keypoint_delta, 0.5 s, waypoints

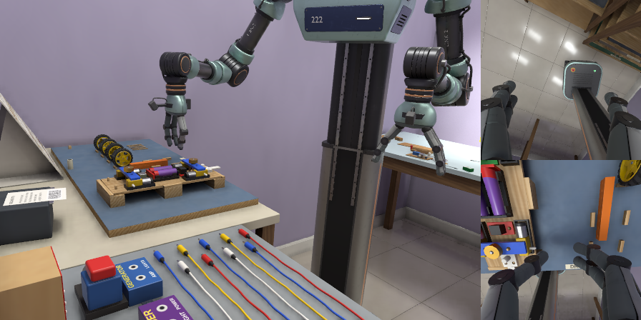R -186 262 1124, 1 100 0, -55 1 84, 37, tips 0 -27 146, 12 26 147, -12 26 147. L 414 231 871, 0 100 0, -82 0 58, 126, tips 0 75 145, 12 -74 147, -12 -74 147. Base. Camera 379, 1 27 96, 100 -4 0

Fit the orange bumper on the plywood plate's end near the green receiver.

R424523561500501498494500505t500500500i500500500m500501500 L501500500499500499499500499 B500500500
